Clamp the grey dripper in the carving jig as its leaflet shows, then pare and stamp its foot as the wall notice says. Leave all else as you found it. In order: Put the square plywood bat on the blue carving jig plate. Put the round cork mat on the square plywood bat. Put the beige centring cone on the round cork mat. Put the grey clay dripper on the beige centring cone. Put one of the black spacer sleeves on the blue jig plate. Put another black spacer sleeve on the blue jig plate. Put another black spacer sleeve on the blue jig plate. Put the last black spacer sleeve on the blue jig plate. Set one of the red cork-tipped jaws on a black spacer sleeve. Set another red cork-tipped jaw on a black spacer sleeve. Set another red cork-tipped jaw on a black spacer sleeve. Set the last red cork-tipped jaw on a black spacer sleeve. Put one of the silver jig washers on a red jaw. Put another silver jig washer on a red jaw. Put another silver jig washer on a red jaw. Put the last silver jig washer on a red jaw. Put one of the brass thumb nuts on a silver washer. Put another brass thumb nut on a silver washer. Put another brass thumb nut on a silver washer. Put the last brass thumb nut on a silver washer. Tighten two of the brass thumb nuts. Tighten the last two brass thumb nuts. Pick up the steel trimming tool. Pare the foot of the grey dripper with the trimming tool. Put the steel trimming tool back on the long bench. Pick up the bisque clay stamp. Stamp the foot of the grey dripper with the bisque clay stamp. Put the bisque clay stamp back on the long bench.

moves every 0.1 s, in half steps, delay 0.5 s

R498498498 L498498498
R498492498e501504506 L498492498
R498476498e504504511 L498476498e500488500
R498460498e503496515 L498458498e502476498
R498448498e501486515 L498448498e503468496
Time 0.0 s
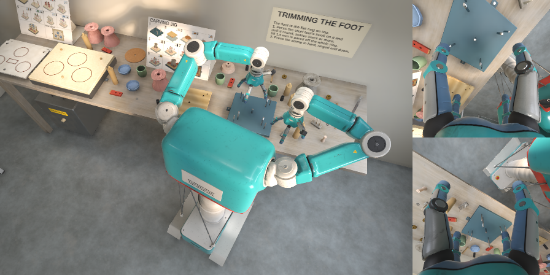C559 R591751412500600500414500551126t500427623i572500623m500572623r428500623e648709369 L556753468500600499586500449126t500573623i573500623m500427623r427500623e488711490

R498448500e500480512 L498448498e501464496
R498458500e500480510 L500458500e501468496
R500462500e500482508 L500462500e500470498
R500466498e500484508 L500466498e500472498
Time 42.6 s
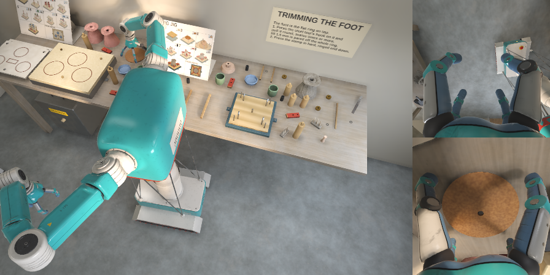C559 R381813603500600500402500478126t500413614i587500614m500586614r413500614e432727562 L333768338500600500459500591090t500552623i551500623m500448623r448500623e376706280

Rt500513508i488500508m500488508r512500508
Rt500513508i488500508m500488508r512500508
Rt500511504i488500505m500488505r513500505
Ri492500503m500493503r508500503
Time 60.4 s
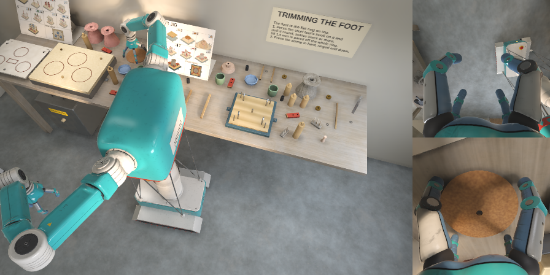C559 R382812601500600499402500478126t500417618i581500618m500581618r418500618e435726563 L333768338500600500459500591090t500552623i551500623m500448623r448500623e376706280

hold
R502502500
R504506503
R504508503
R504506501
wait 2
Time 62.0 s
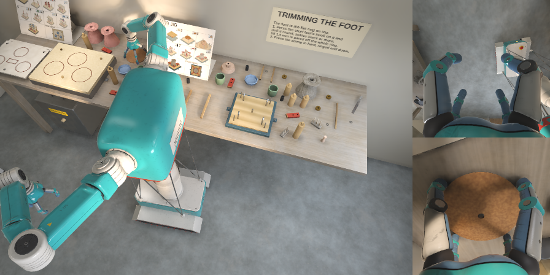C559 R383813601500600499402500478126t500426622i574500622m500574622r425500621e435727563 L333768338500600500459500591090t500552623i551500623m500448623r448500623e376706280

hold
R502502500m500496502
hold
R502504500
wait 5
R502502500
R502500500
hold
R502498500
R502496500
R500494500
R500492500
hold
hold
hold
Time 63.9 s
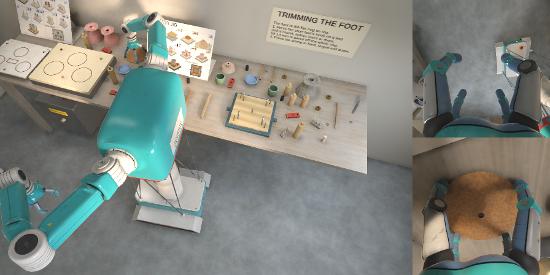C559 R383813601500600499402500478126t500426622i574500622m500574622r426500622e435727563 L333768338500600500459500591090t500552623i551500623m500448623r448500623e376706280

Ri498500501m500498501r502500501
Rt500501500i499500500m500499500r501500500
Rt500499500i501500500m500501500r499500500
Rt500497498i503500499m500502499r498500499
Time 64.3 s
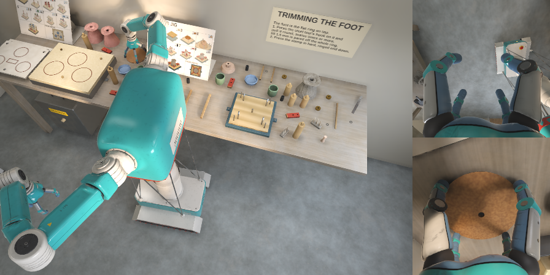C559 R383812601500600499402500478126t500426622i573500622m500573623r426500622e435726563 L333768338500600500459500591090t500552623i551500623m500448623r448500623e376706280

Rt500496497i504500498m500504498r496500498
Rt500494496i507500496m500507496r493500496
hold
Rr496500498
Rt500499500i501500499r499500499
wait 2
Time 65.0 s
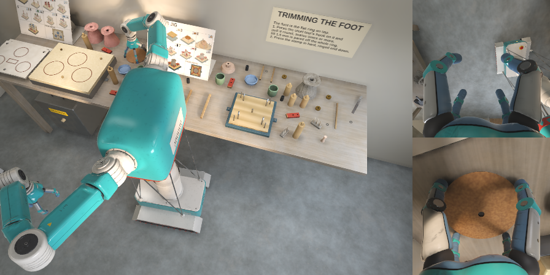C559 R383812601500600499402500478126t500424621i576500622m500575622r424500621e435726563 L333768338500600500459500591090t500552623i551500623m500448623r448500623e376706280

hold
hold
hold
R502502498
R502508498500500498500
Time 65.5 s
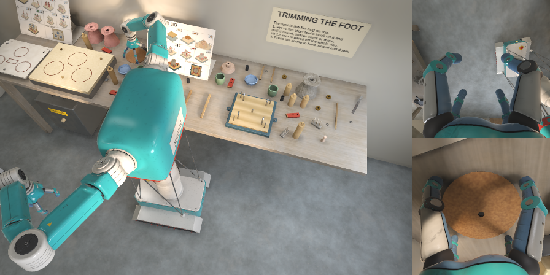C559 R383812601500600499402500478126t500419619i580500619m500581618r419500618e435726563 L333768338500600500459500591090t500552623i551500623m500448623r448500623e376706280

hold
hold
R500498500
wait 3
Rt500506503i497500502m500495503r503500502
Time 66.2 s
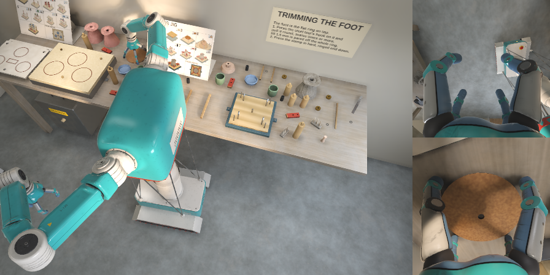C559 R383814601501600499402501478126t500419619i580500619m500581618r419500618e434727563 L333768338500600500459500591090t500552623i551500623m500448623r448500623e376706280

Rt500507504i489500505m500488505r510500505
Rr510500505
Rt500504502i494500503m500495503r509500504
Ri497500502m500497502r502500502
Rt500503501i497500501m500496501r497500499
Rt500500499i493500503m500498501r507500503
Rt500502501i491500503m500496502r512500504
Rt500502501i492500503m500496502
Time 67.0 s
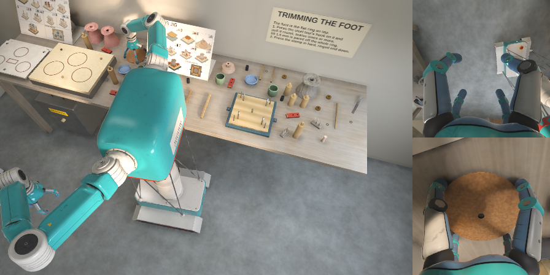C559 R383813601501600499402501478126t500424622i574500622m500575621r425500621e434727563 L333768338500600500459500591090t500552623i551500623m500448623r448500623e376706280

Rt500502501r510500503
hold
Ri491500503
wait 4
R502506498
R502508498
R502510498
R502514498
R502516498m501497501
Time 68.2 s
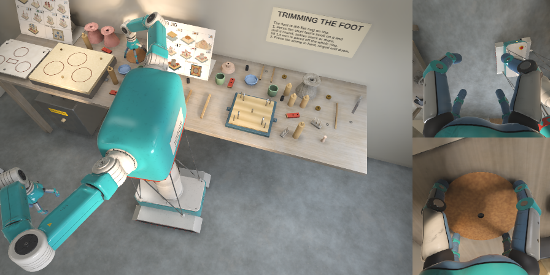C559 R383813601500600499402500478126t500425622i573500622m500574622r426500622e434727563 L333768338500600500459500591090t500552623i551500623m500448623r448500623e376706280

R502516498m501497501
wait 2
R502512498
R502508498
R502504498
R502502498
R502500498
R502498498m501496501
R502496498m501496501
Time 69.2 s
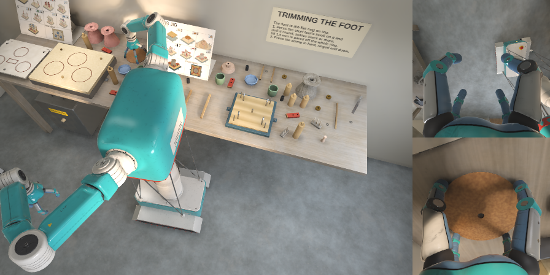C559 R383813601500600499402500478126t500425622i573500622m500574622r426500622e434727563 L333768338500600500459500591090t500552623i551500623m500448623r448500623e376706280

R502494500m501497501
R502494500m501497501
R500492500m501497501
Rm501497501
Rm501497501
Rm501497501
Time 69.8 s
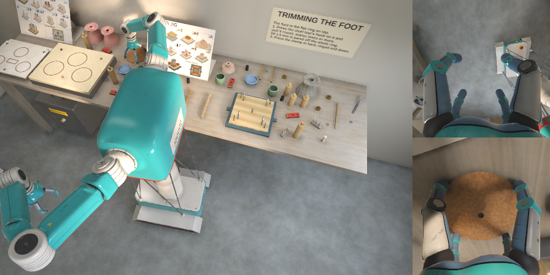C559 R383813601501600499402501478126t500425622i573500623m500573622r426500622e435726563 L333768338500600500459500591090t500552623i551500623m500448623r448500623e376706280

Rt501501500m501497502
R502496500m501497502
R502486500m501497502e500488500
R500474498m501497501e502478500
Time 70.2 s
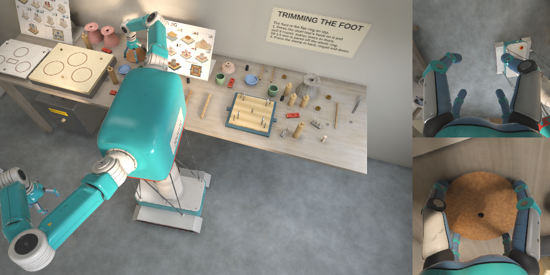C559 R383812601501600499402501478126t500426622i573500623m500573622r426500622e435726563 L333768338500600500459500591090t500552623i551500623m500448623r448500623e376706280

R496466487t500505502i494500501m500494502r507500501
R491464472t500505503r504500501
R480466445t500504501i505500498m500499499r496500498
R470474416t500504501i501500500m500497501r499500500
R463486401i499500500r501500500
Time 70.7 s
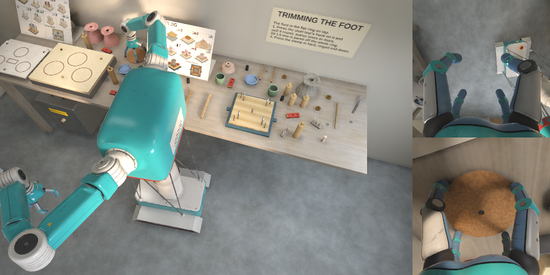C559 R383810601501600499402501478126t500426622i567500625m500572623r432500624e435725563 L333768338500600500459500591090t500552623i551500623m500448623r448500623e376706280

R463494399t500499499i503500499m500502499r497500499
R464500405r496500499
R476502436
R491500474
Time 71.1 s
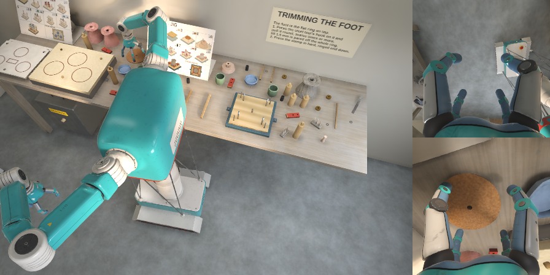C559 R379803590501600499402501478122t500432624i566500624m500567624r434500624e437718562 L333768338500600500459500591090t500552623i551500623m500448623r448500623e376706280

hold
R502498500
R502498502t500497500i503500500m500503500r497500500
R510500520t500489496i512500495m500511495r489500495
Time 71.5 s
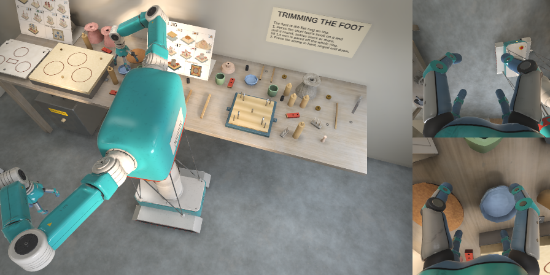C559 R371803571501600500402501478124t500431623i568500624m500568624r432500624e436718562 L333768338500600500459500591090t500552623i551500623m500448623r448500623e376706280

R520500545t500488495i513500494m500513494r487500494
R527502567t500490494
R533504580t500495497
R536504585502500502500
R534504584
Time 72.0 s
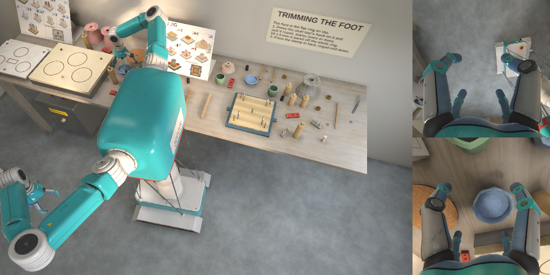C559 R371803571501600499402501478126t500429623i571500623m500571623r429500623e436718562 L333768338500600500459500591090t500552623i551500623m500448623r448500623e376706280

R528514573
R523526558
R514534533
R507534514
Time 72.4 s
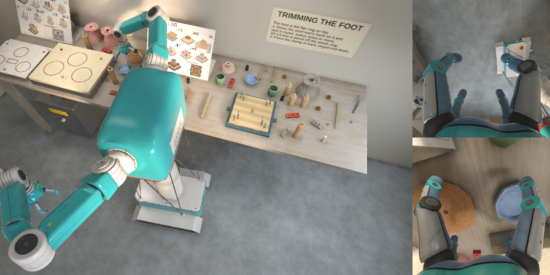C559 R377804584501600499402501478126t500418617i581500618m500582618r419500618e437718562 L333768338500600500459500591090t500552623i551500623m500448623r448500623e376706280

R502520502
hold
hold
Rt500505503i496500502m500497502r503500502
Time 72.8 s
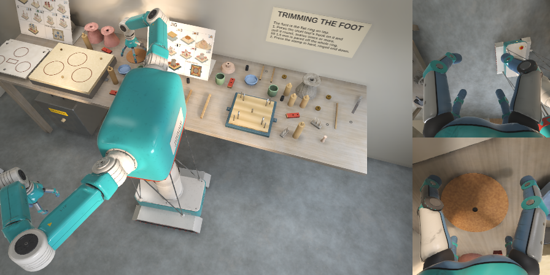C559 R383809600500600500402500478126t500417617i582500618m500582617r418500618e436724563 L333768338500600500459500591090t500552623i551500623m500448623r448500623e376706280

R500498498t500514506i488500506m500488506r512500506
hold
Rt500505502i501500500m500499500r501500500
Rt500496498i503500498m500502499r498500499
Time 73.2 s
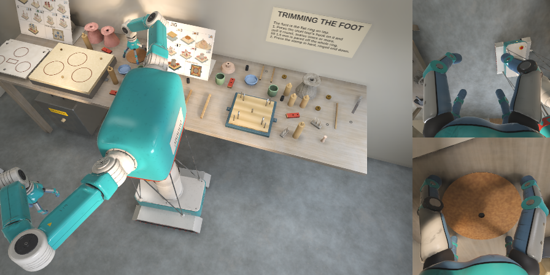C559 R384813601500600500402500478126t500417617i582500618m500582617r418500618e435726563 L333768338500600500459500591090t500552623i551500623m500448623r448500623e376706280

Ri503500498
Rt500499500i498500501m500497501r502500501
Rm500497502r503500502
Rt500507503i497500503m500496503
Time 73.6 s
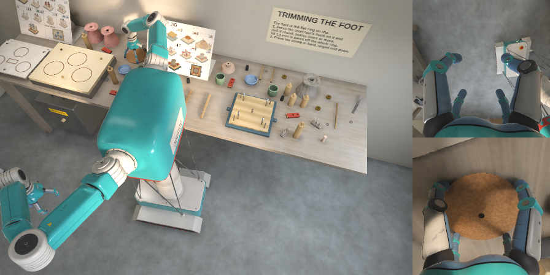C559 R383813601500600500402500478126t500428622i574500622m500575622r426500622e435726563 L333768338500600500459500591090t500552623i551500623m500448623r448500623e376706280

R498498500t500505502i497500502m500494502r503500502
R496498499t500503501i496500501m500501499r504500501
Rt500497500i495500501m500502499r501500501
Rt500499501i496500502m500498502r502500501
Ri497500502m500496502
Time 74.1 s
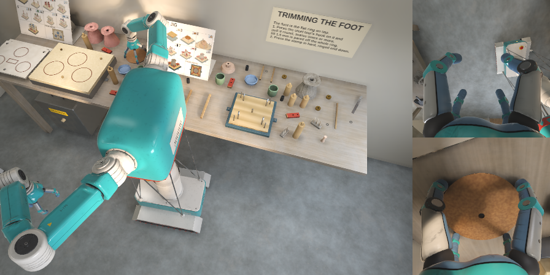C559 R383813601500600500402500478126t500425621i575500621m500575621r425500622e436726563 L333768338500600500459500591090t500552623i551500623m500448623r448500623e376706280

Rt500501500i499500501m500498501r502500501
R500498500i500500499m500501499r501500500
R496498499t500499499i502500499m500503498r499500499
R492500498t500497498i504500498m500504497r497500498
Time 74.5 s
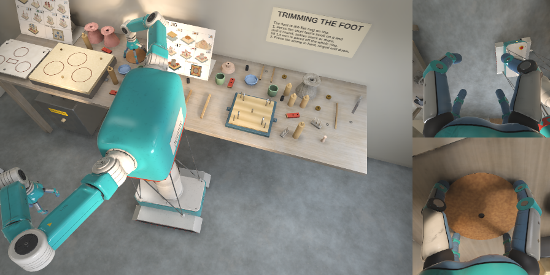C559 R383813601500600500402500478126t500426622i573500622m500576621r425500622e435726563 L333768338500600500459500591090t500552623i551500623m500448623r448500623e376706280

R488500498
R484500497m500500499r499500499
R486498497m500498501
hold
hold
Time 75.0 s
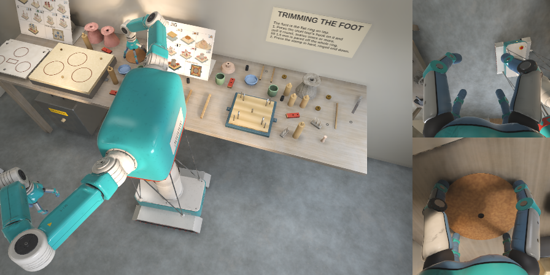C559 R382813601500600500402500478126t500426622i573500622m500576621r425500622e435726563 L333768338500600500459500591090t500552623i551500623m500448623r448500623e376706280

hold
R502498500
hold
R502500500
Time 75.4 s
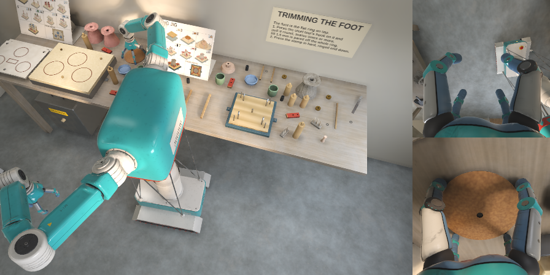C559 R380813600500600500402500478126t500423620i577500621m500577620r423500620e433728562 L333768338500600500459500591090t500552623i551500623m500448623r448500623e376706280

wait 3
Rt500506503i494500503m500495503r506500503
Rm500493503r508500503
R502498500i494500502m500498501
Rt500499500i497500501m500496502r505500502
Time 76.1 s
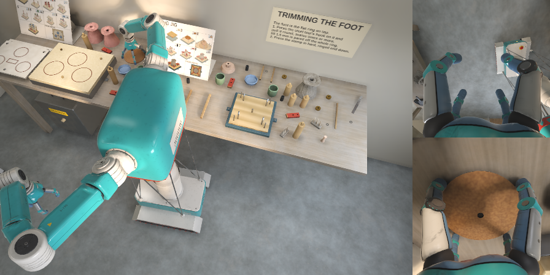C559 R379813600500600500402500478126t500423620i577500621m500576621r423500620e433728562 L333768338500600500459500591090t500552623i551500623m500448623r448500623e376706280

Rt500501500i496500501m500494502r505500502
Rt500501500
Ri497500502m500495502
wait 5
R502508498
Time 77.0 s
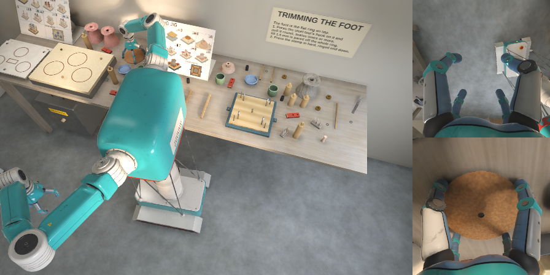C559 R380813600500600500402500478126t500425622i575500622m500573622r427500622e433728562 L333768338500600500459500591090t500552623i551500623m500448623r448500623e376706280

R502512498
R502512498
R502512500498500500500
R504504501489500506500
R505496503479500512500t500502501i496499501m501496501r504499501
R507494507472500517500
R507494507474500515500t500504502i496500501m500496501r507500502
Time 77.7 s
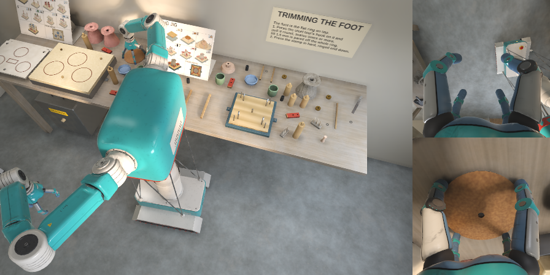C559 R380813600500600500402500478126t500425621i575500622m500573622r427500622e433728562 L333768338500600500459500591090t500552623i551500623m500448623r448500623e376706280

R504504501493498505500
R499512494512498492500
R498516491523500486500
R498516491523500486500
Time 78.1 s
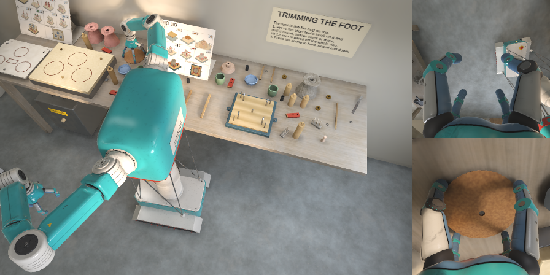C559 R380812601494599491403492479126t500425621i572500623m500570624r427500622e433729562 L333769338500600500459500591090t500552623i551500623m500448623r448500623e376706280

R499510494514498491500
Rt500502501i498500501m500498500r504500501
Rr504500501
hold
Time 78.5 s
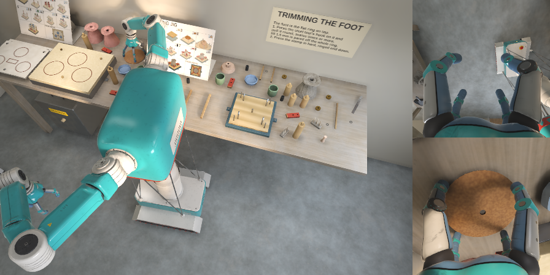C559 R380812601495599491403493478126t500426622i570500624m500567624r429500622e433730562 L333768338500600500459500591090t500552623i551500623m500448623r448500623e376706280

Rr502500501
R500504498i499500500m500499500r501500500
R502498498t500499500i501500500m500501500r499500500
R503498496t500497499i503500499m500503500r498500500
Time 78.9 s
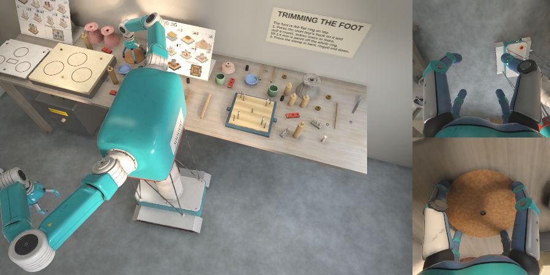C559 R380812601499600499402499478126t500428623i571500624m500567624r432500623e433728562 L333768338500600500459500591090t500552623i551500623m500448623r448500623e376706280

R502500492502500500500t500496498i505500498m500504500r496500500
R501504494t500495497i505500497m500505499r495500499
R500506498t500495496i509500495m500511495r491500496
R500506498i506500497m500511495r491500496
R500504500i504500498m500509495
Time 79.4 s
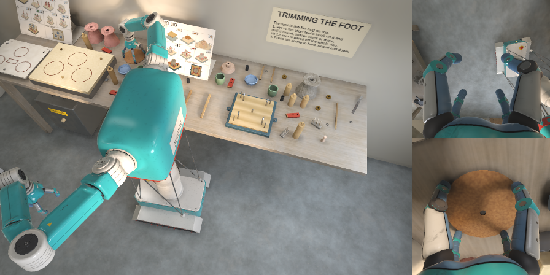C559 R380812601500600499403500478126t500428623i571500624m500568623r431500623e433727562 L333768338500600500459500591090t500552623i551500623m500448623r448500623e376706280

R500500500t500499500m500503499r497500499
Rm500499500
Rm500498501r501500500
hold
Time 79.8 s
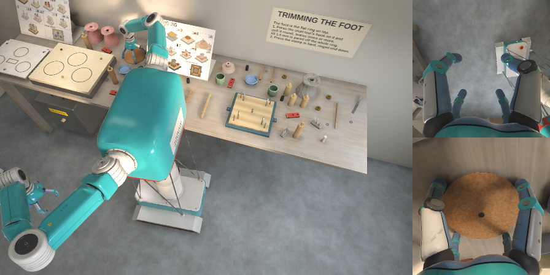C559 R380813600500600500402500478126t500422620i577500620m500576621r424500621e434727562 L333768338500600500459500591090t500552623i551500623m500448623r448500623e376706280

hold
hold
hold
hold
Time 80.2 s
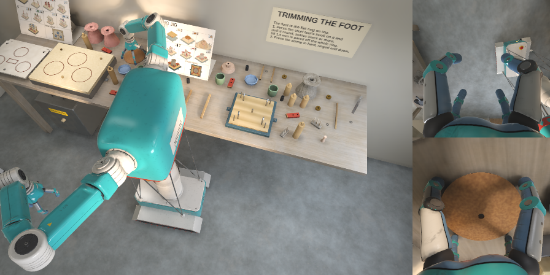C559 R380813600500600500403500478126t500420619i580500619m500580619r420500619e433728562 L333768338500600500459500591090t500552623i551500623m500448623r448500623e376706280

hold
R499498494t500502501i497500502m500497502r504500502
R498498489t500507503i490500504m500490504r511500504
R497496485t500503501i496500502m500496502r504500502
R496498481t500507503i490500504m500490504r510500504
R494498480t500504502i493500503r506500503
R495498485t500506503i493500503r508500503
R498500489t500504502i496500502m500497502r505500503
Rt500503501i498500501m500499501r504500502
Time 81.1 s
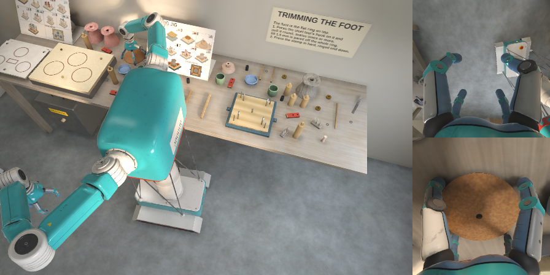C559 R379813599500600500403500478126t500422620i577500621m500577620r423500620e434727562 L333768338500600500459500591090t500552623i551500623m500448623r448500623e376706280

Rt500502501i499500501r503500502
Rm500499500r503500501
Rt500503501i497500501m500498500r504500501
Ri495500502m500496501r505500502
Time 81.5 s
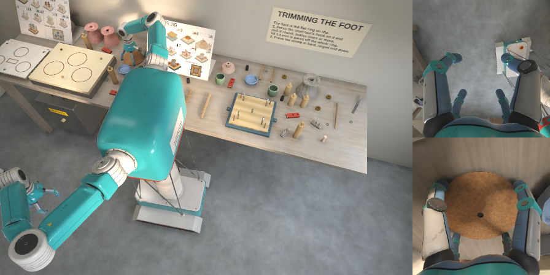C559 R378813595500600500402500478126t500425622i573500622m500572623r426500622e434726563 L333768338500600500459500591090t500552623i551500623m500448623r448500623e376706280

Rt500504502r505500502
Rm500496502r506500502
hold
hold
